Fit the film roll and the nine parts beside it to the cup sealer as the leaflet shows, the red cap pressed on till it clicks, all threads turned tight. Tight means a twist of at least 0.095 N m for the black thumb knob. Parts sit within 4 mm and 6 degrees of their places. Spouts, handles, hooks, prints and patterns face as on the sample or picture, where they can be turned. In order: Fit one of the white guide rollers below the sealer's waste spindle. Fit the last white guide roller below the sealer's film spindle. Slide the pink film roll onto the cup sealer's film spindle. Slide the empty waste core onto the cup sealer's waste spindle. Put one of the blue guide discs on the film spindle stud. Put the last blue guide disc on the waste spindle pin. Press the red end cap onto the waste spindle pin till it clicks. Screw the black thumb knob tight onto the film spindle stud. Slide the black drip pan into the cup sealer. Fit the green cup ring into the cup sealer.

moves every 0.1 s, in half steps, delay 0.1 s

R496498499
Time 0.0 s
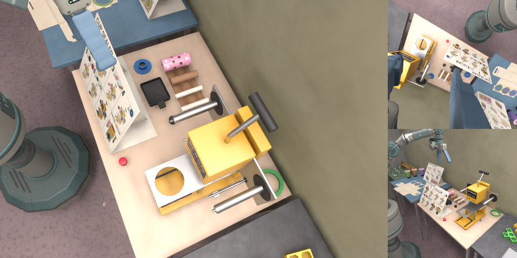C568 R454607342501600500440500580090e364573347

E510503
R496496502 E535511
R496496502 E567520
E589527
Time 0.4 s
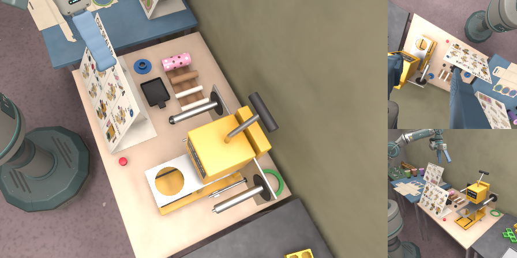C568 R454607342501600500440500580090e364574346

E591527
E569521
hold
hold
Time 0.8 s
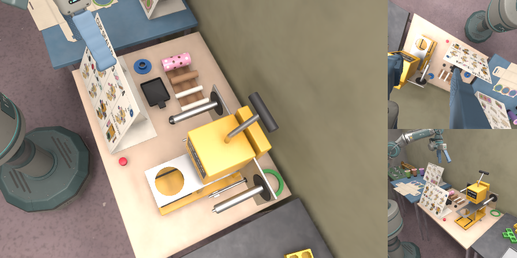C568 R454607342501600500440500580090e364574347

hold
hold
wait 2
R496502505497496500500
R497506508493490500460
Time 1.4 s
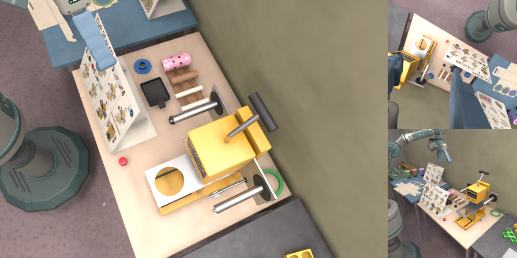C568 R454607342501600500440500580090e364574347

R499514514488482499460
R499520517484474498460
R500524521480468499500
R501526523477468498460
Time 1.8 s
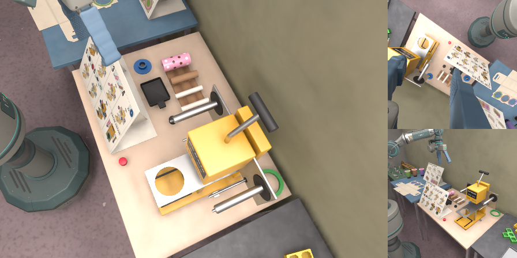C568 R454610344501600493432506573077e363572349

R504526524477468497475
R504524523479466497500
R504524522479466499500
R503524522478466500500
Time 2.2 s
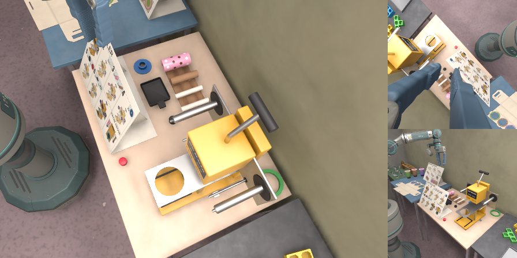C568 R456615349506598479417517553026e359570354

R503524524478466499500
R503522523478466498500
R504524522479468498500
R504524522480468497500
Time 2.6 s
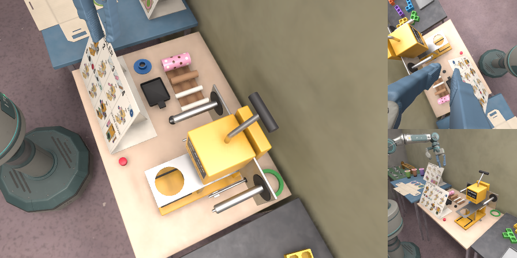C568 R457621353513593466407524529026e356569358

R504524524478466499500
R503522524479466498500
R506522525479466498500
R506522523480468499500
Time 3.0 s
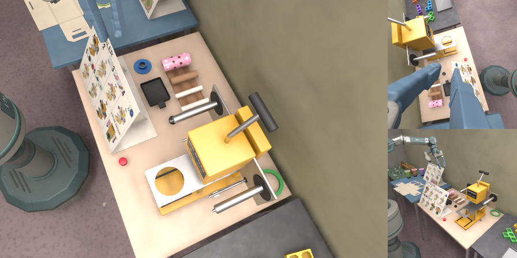C568 R459626358523587457404527503026e352567362

R505522524480468500500
R505524524480466499500
R506522524480466498500
R504522524478466499500
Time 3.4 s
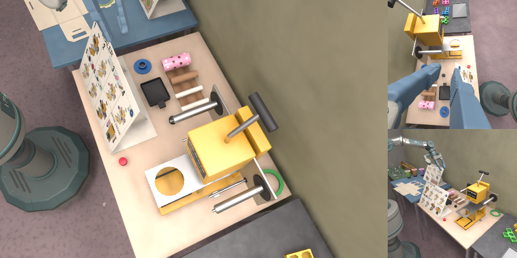C568 R461632362534580451406526478026e350566364

R505522525478466499500
R505524525480466500500
R506522524482466499500
R504522525481466500500
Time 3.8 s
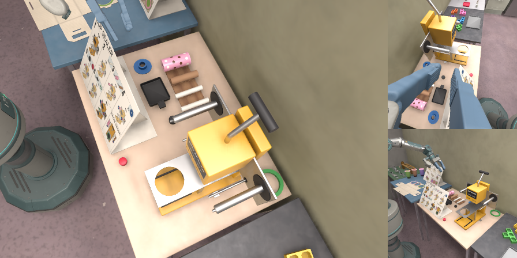C568 R462637367546573449414521453026e348566366

R504522526479466498500
R504522527479466498500
R505522526479466499500
R504520525480466500500
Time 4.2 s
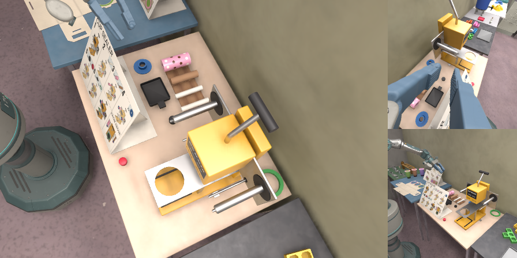C568 R464642373558565451428513431026e346565368

R505520525482468500500
R504520524483470500500
R502516519487476500500
R501508512491484501500
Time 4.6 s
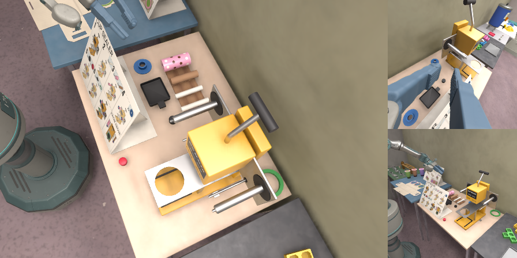C568 R465646378568559457446502416026e345565369

R499500505496492500500
hold
R497498499
hold
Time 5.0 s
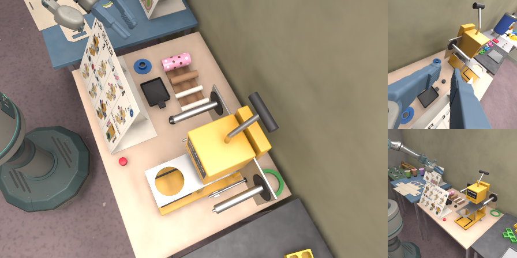C568 R466648380571557460452498412026e345565369

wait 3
R497494499
R495494498
hold
hold
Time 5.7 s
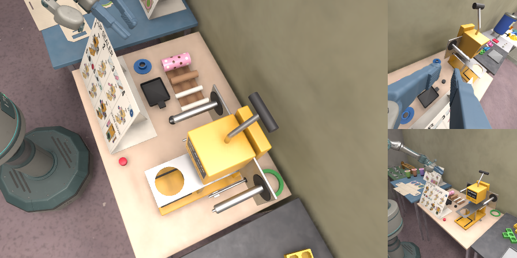C568 R466648379571557460452498412026e345565369

hold
hold
B502495500
B507487500
R501498497 B512476500
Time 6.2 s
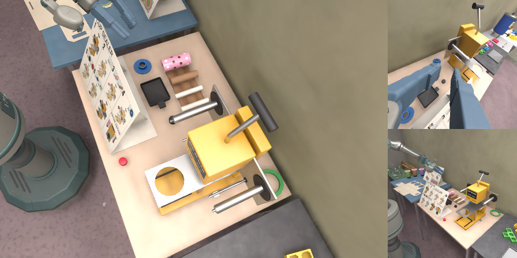C568 R465648379571557460452498412026e345565368

B517466500
B521456500
B525449499
B528443499
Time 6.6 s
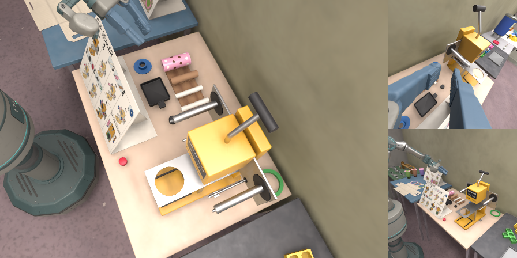C568 R478647373571557460452498412026e358565362

B531439499
B532436500
B532434500
B532434500
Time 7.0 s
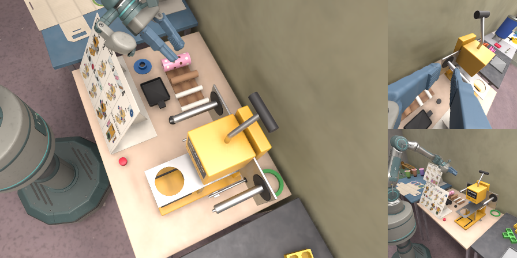C568 R499647362571557460452498412026e381565350

B531437499
B529441499
B526447500
B523454500
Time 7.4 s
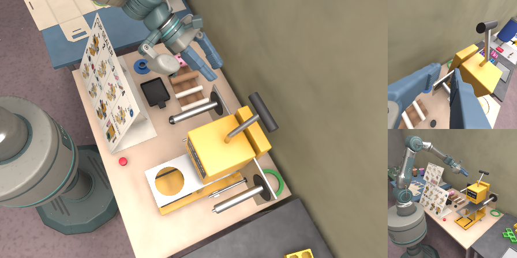C568 R528648347571558460452498412026e406565337

B519462500
B514472499
B509482500
hold
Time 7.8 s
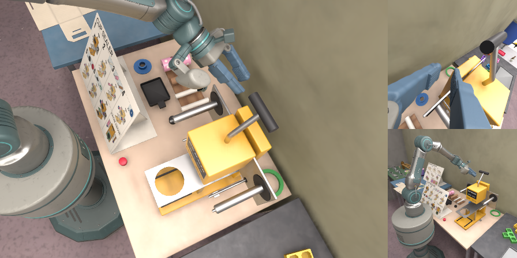C568 R543648339571558460452498412026e422565328

hold
hold
hold
hold
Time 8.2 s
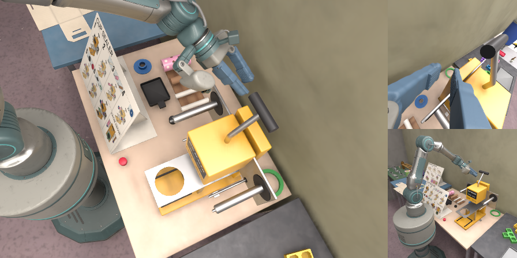C568 R544647338571557460452498412026e424565328

hold
hold
R497506511498496501500
R494518523499492503500
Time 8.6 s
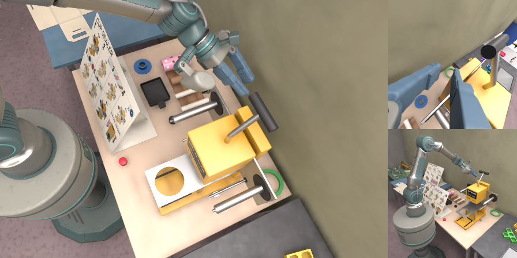C568 R545647338571557460452498412026e424565328

R492538546496486504500
R489552562494482507500
R489566576495478509500
R487572579494476508500
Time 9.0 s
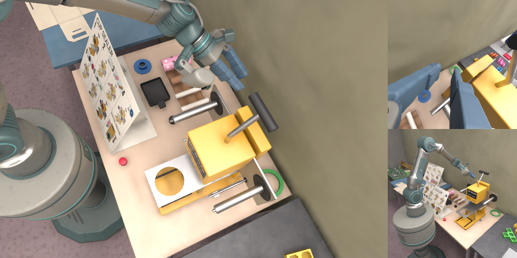C568 R544656348573559465461494408026e426566331

R483576576495474510500
R478578573494474510500
R471582559494474511500
R463588548493474513500
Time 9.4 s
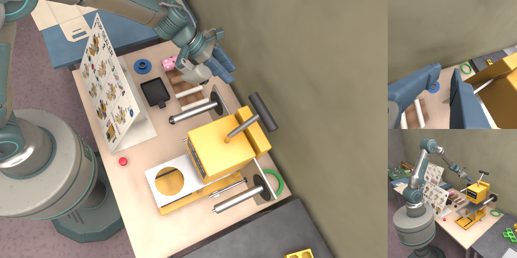C568 R541672363574562475478487403026e431571338

R457592533492474514500
R453596527494474514500
R454596522493474515500
R455596520492474515500
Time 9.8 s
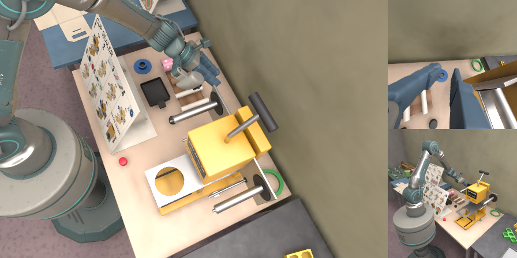C568 R532691370572568484497481402026e435575344

R456598518493474517500
R457600516494474517500
R460600515493474517500
R461600514493474519500
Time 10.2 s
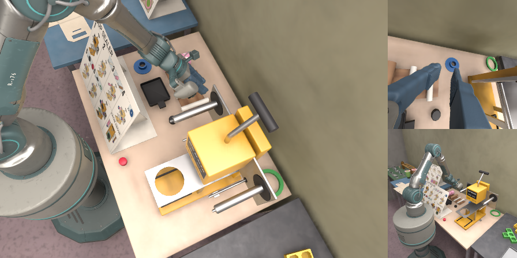C568 R525709374566574492514476404026e441581349

R462596514492474518500
R464588512495474515500
R470568509496480512500
R479542504498488508500
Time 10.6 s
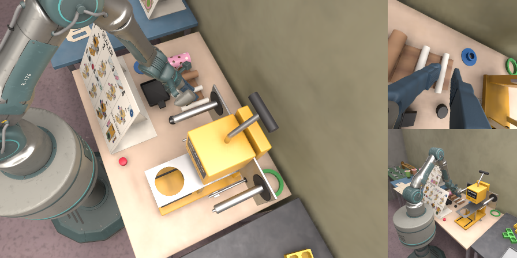C568 R518729377558581498534474410026e448590354

R490518501500494504500
R496504500
hold
hold
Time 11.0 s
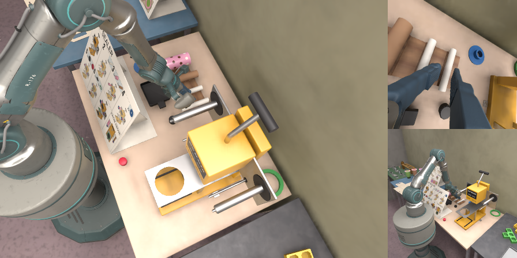C568 R515735377555584501540475412026e450593355

hold
hold
hold
R500498500
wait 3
R507510497
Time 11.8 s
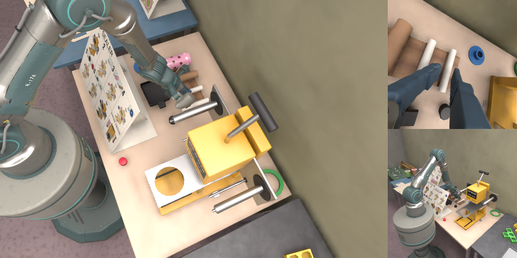C568 R516735377555584501540475412026e450593355

R517524496498502499500
R527536496
R528540497
R524536496
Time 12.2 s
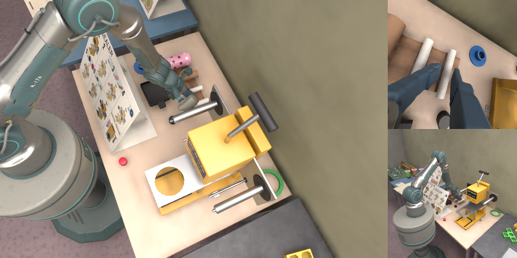C568 R520740377555583500539474412026e453598356

R517530499
R511518502
R506508502
hold
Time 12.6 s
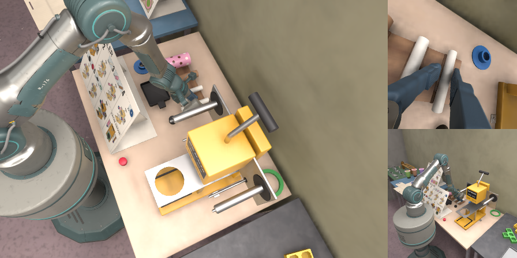C568 R523746377555583500539474412026e458604357

R498498499
hold
R498500499500500500488
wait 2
R498498499
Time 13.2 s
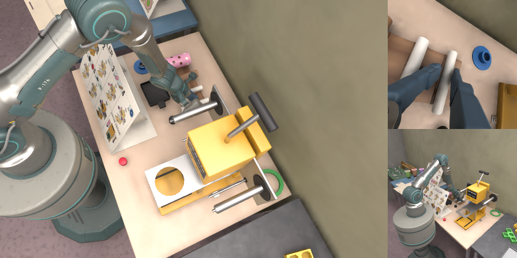C568 R523746377555583500539474412026e458605357

hold
hold
R498492499
R498480499
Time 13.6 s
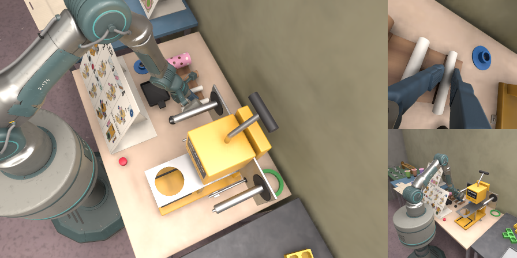C568 R523746377555583500539474412019e458604357

R498466499
R498458499
R498464499
R498480499
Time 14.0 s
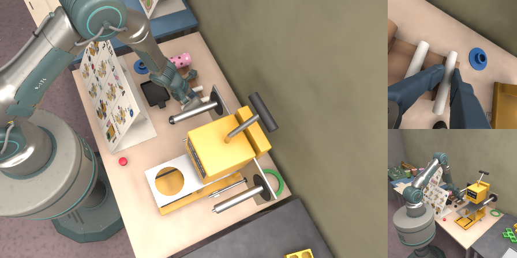C568 R523741377555583500540474412019e456600356

hold
R498498499
hold
R497494498
R491484499502500501500
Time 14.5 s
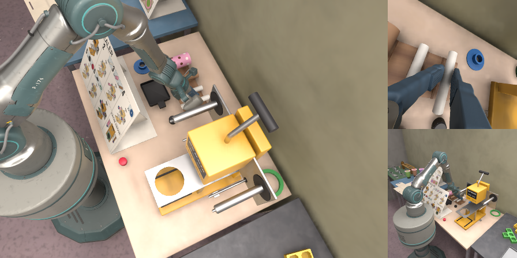C568 R523739377555583500539474412019e455599355

R481468500503502502500
R465440499509502504500
R450418497513502506500
R444402492515504507500
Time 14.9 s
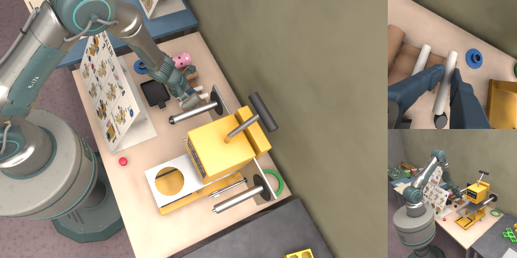C568 R520733377554584502539477411019e451593353

R444400488517504507500
R446398482518502508500
R449398473520502508500
R453400464522502511500
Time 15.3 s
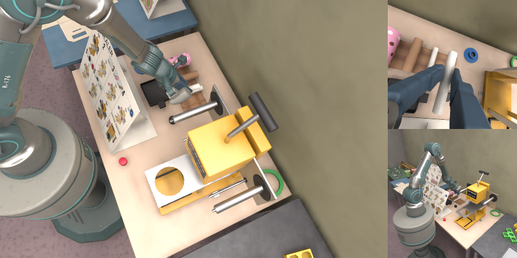C568 R509714376551586511538489408019e437576343

R460404453524500511500
R467410440525500513500
R471416428525500512500
R474422420527500512500
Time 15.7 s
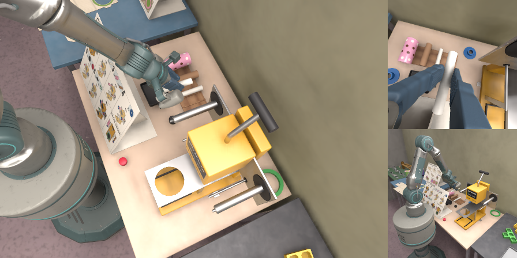C568 R501694367545586524538506408019e421563326

R477426416528498511500
R477432409529498513500
R479440405529498514500
R478450400529498516500
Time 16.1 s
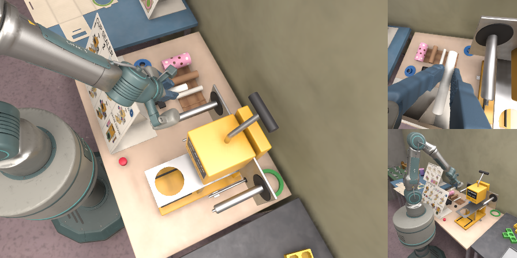C568 R497679351537583541538527412019e407558313

R478462397530498515500
R476480393528498514500
R478500391528498515500
R483520393528498516500
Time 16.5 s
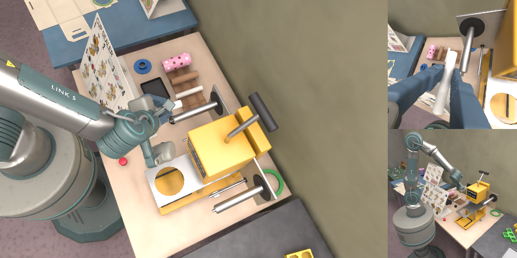C568 R493672333530577557536546419019e406558305

R489534394528498518500
R496548399528498517500
R506554404527498514500
R516560409527498514500
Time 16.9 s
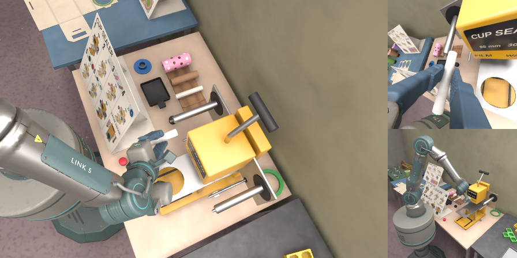C568 R490678310520566573530566432019e422564291

R525562413525500513500
R532564417526502511500
R538562421524502511500
R545562423524502510500
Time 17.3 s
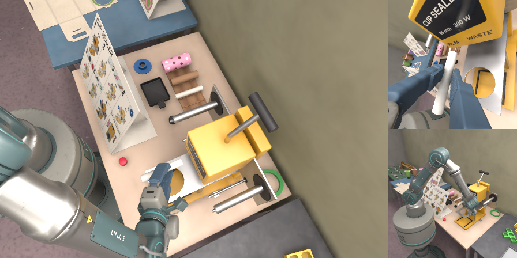C568 R495690292514552584524581446019e440580270

R550562426524502510500
R555560433524502510500
R555554441522504508500
R545540457516504505500
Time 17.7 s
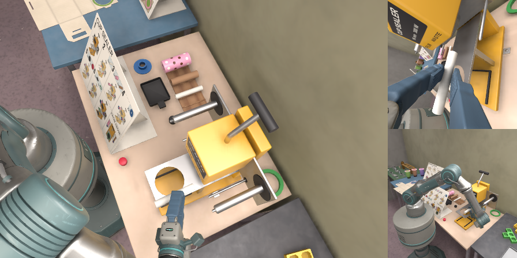C568 R506703277511538592517590460019e453604254

R531524473510504504500
R515508489506502502500
hold
hold
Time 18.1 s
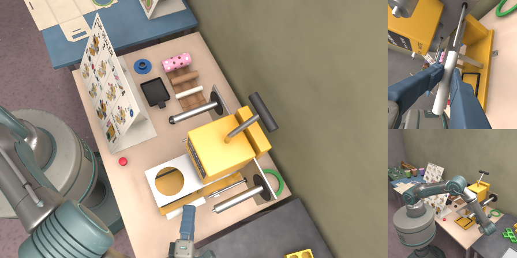C568 R513709270511530595513594469019e458618249

R498496500
hold
R502496502
R509496507
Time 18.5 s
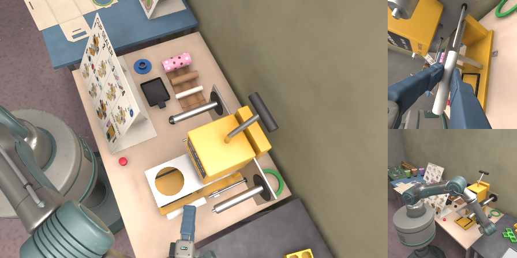C568 R513709270511530595513594469019e458618248

R513494511
R515496511500502498500
R515496511
R517496509
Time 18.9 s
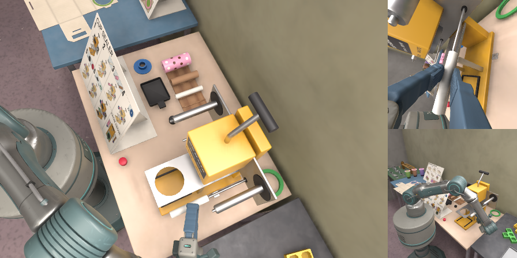C568 R516709272511530595514594469019e459619250

R525496514500500500500
R540498519
R548498525
R554496526
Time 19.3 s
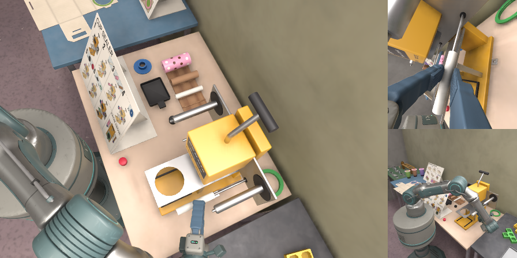C568 R520709274512530595514594469019e462621252

R552496527
R552496527
R552496525
R552498525
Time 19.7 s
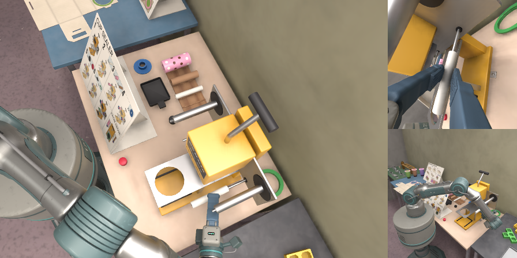C568 R533709279511530595514594469019e467625256

R550496525
R542498521
R531496516
R519496511
